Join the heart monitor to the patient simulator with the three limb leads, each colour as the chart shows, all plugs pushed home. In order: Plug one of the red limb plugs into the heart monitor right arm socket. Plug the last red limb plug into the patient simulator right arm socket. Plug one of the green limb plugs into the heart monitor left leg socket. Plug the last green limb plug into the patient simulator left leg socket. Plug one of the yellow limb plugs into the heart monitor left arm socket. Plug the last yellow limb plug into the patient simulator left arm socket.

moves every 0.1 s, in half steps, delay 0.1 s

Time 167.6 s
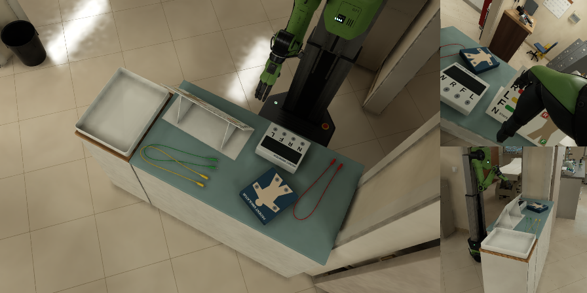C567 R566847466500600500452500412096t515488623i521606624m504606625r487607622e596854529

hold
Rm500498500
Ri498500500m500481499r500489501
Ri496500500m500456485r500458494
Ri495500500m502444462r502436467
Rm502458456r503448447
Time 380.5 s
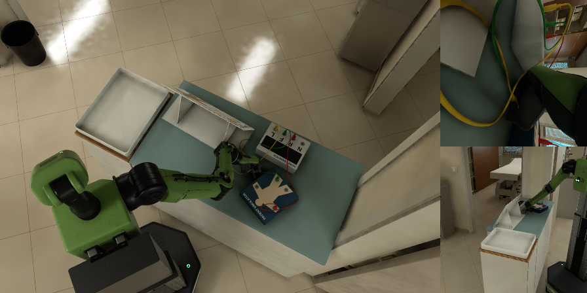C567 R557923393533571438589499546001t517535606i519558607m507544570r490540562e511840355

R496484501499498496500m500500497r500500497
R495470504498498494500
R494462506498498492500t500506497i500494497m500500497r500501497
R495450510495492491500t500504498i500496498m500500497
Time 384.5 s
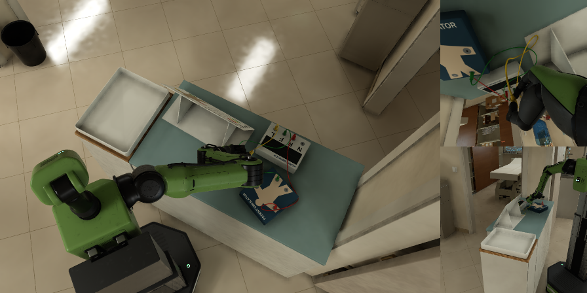C567 R548875401600497508499587549002t518534606i519557608m507545565r490542558e537801355

R499492498469480487500
R502492499469480487500
R502494499468482485500
R504494499468484485500
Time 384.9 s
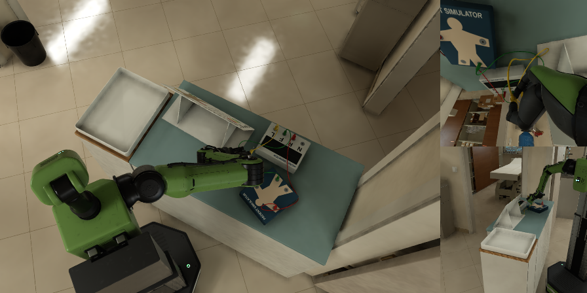C567 R548873402597491524502596528002t518534606i519557608m507545565r490542558e537800355

R505494496468484485500
R507494496467484483500
R506494494467484483500
R506494492467486483500
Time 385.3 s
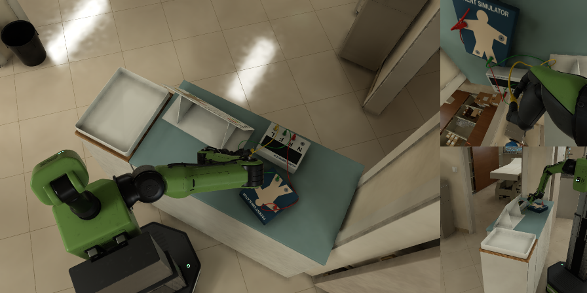C567 R549872401592487537512599506002t518534606i519557608m507545565r490542558e537800354

R504494492470488484500
R503496495480494489500
hold
hold
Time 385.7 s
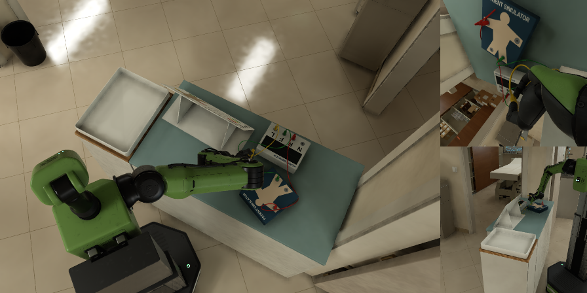C567 R550871401588486546521597489002t518534606i519557608m507545565r490542558e537801353

hold
hold
R501498496486494494500
R504496492473490487500
R505496488466488483500
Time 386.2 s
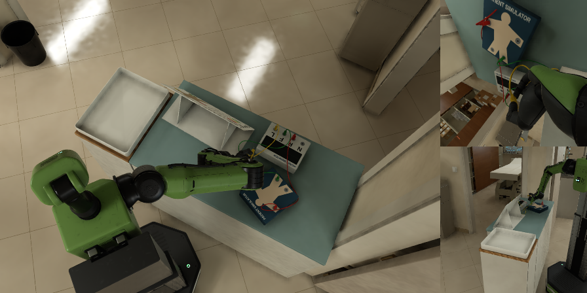C567 R550871400587487547522597487002t518534606i519557608m507545565r490542558e537801352

R505496490466488483500
R505496488464488486500
R505498488464488486500
R503500489464490486500
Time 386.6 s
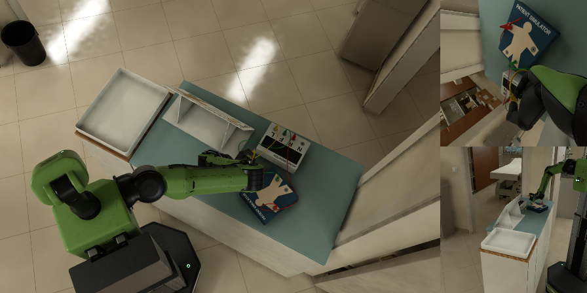C567 R551870399581490558535588466002t518534606i519557608m507545565r490542558e537802351

R503502491465490488500
R501504491465488488500
R500506492464488490500
R500508492464488490500
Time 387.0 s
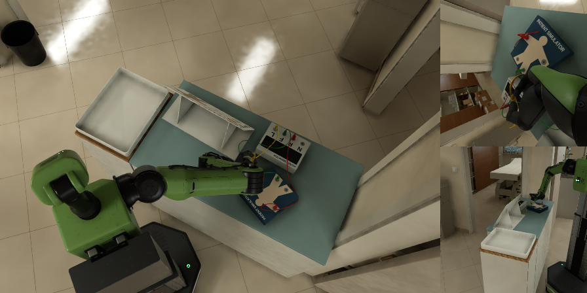C567 R551871397576498564544575451002t518534606i519557608m507545565r490542558e537803348

R500510492464488492500
R501512489462486493500
R503514489462488493500
R505516488462488493500
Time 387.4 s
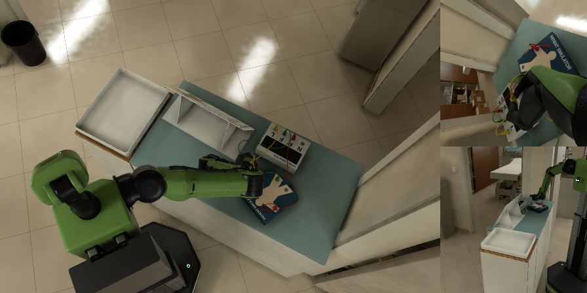C567 R551874395570513570554555436002t518534606i519557608m507545565r490542558e537804346

R504516486465488494500
R505516484462488493500
R509516482462490493500
R511520480462492493500
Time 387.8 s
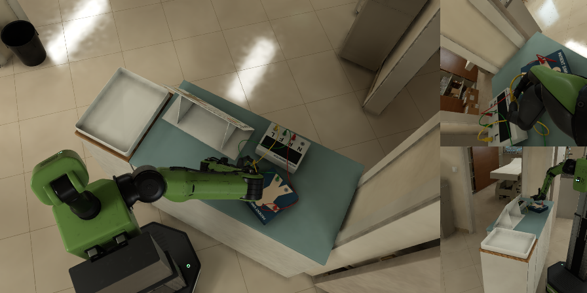C567 R552878393565529571562534429002t518534606i519557608m507545565r490542558e537805344

R511520476463492495500
R512522471463492495500
R515524466461494495500
R518534463460494498500
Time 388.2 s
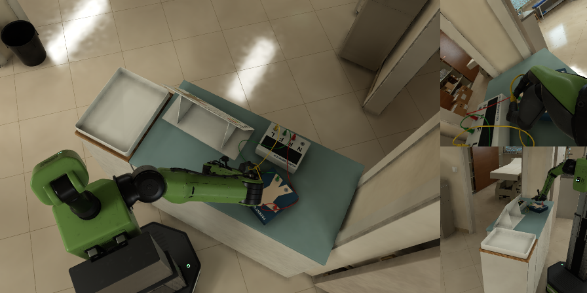C567 R554883388562544565568511427002t518534606i519557608m507545565r490542558e536807340

R519542461463494503500
R515554468469494509500
R511558474477494513500
R505550484485496513500
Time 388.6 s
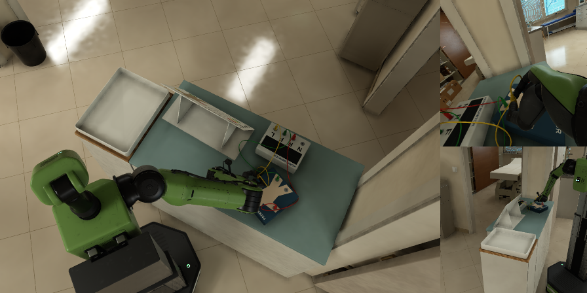C567 R557890380560559555570495429002t518534606i519557608m507545565r490542558e535811334

R503538489491498511500t500505498
R500526494496498508500t500504498m500500499r500500499
R499518496497500505500
R499508496499500503500m499500500
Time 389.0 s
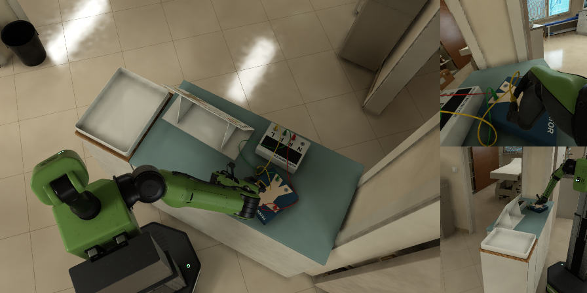C567 R559900377553569550573494432002t517534606i519557608m507545565r490542558e533814331

R499504498m500500501
hold
hold
R498506501500504500500
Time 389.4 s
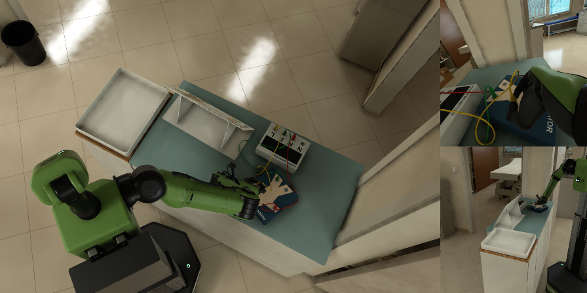C567 R559902377552570550573494432002t517534606i519557608m507545565r490542557e533815331

R497512499502508499500
R497514499502510499500
R498510501
R500508500500504500500
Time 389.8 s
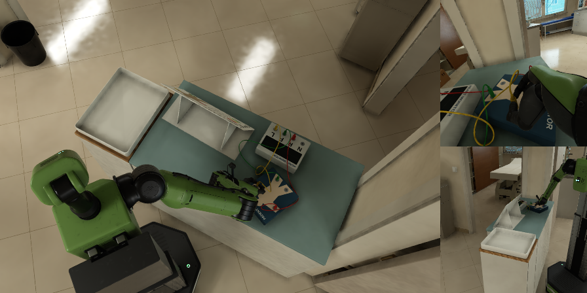C567 R558904377554569548570495429002t517534606i519557608m507545565r490542557e531818330

R500508500500504500500
R500508500
R498506501500502500500
R500504500500504500500
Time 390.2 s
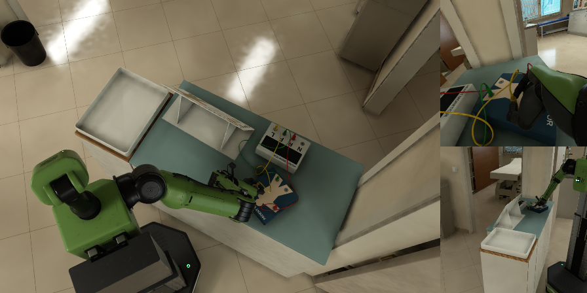C567 R559905377555569547568495427002t517534606i519557608m507545565r490542557e530820330

R499504498
R499504498
hold
Rt501505498r500500501
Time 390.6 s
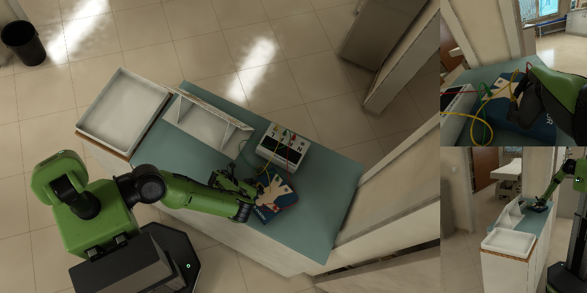C567 R558906376556569546567495426002t517534606i519557608m507545565r490542557e529822330

Ri501495498m500500499
Rt501507497i501494497r500501500
R501500502t501509496i501492496m500500498r500501499
Rt501510495i501491495
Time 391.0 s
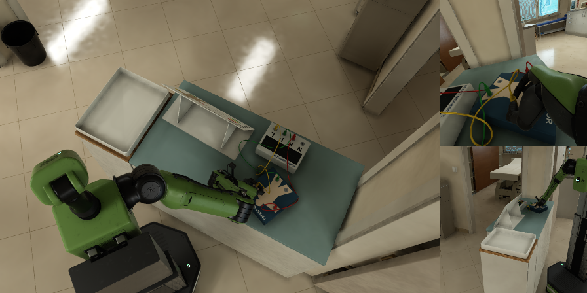C567 R558906376556569546567495426002t518534606i519557608m507545565r490542558e529822330

R503502501r500500499
R503506501500502500500t501509496i502492496
R501508502500504500500t501510495
R501508502i502491495
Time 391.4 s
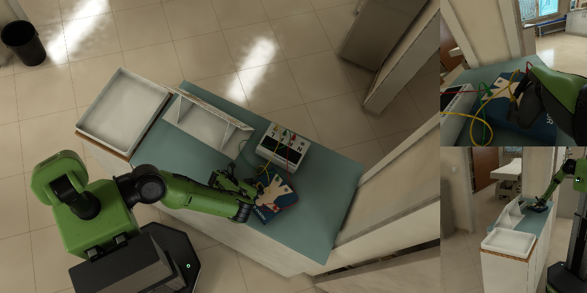C567 R559907376556569545566495425002t518534606i519557608m507545563r490543556e529822330

R503506501t500510495
hold
hold
hold
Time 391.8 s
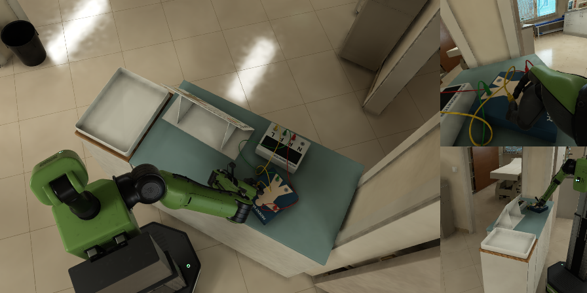C567 R558908377557569545565495424001t519534606i519557608m507545563r490543556e528823330

R503500501
R503498501
hold
hold
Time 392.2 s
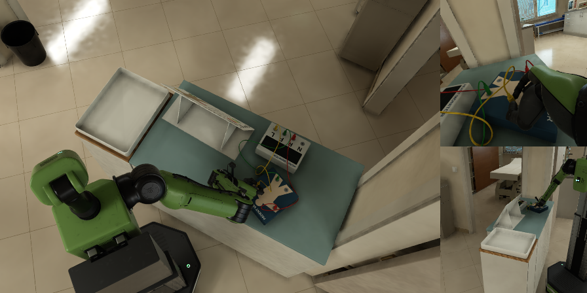C567 R558907377557569545565495425001t518535606i519557608m507545563r490543556e528823330

Rt500507497i501493497r499500499
Rt499504498i500496498
hold
R500500500503510495500r500500501
